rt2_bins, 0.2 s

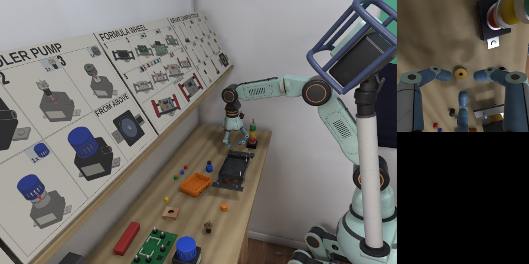R 540 118 40, -3 0 -100, -91 42 3, 44, tips 0 -30 132, 26 15 132, -26 15 133. Base. Camera -139 1116 691, 60 -67 -43, -76 -65 -4

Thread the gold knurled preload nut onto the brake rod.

0 128 128 127 128 128 128 175 128 128 128 128 128 128 128 128 128 128 128 128
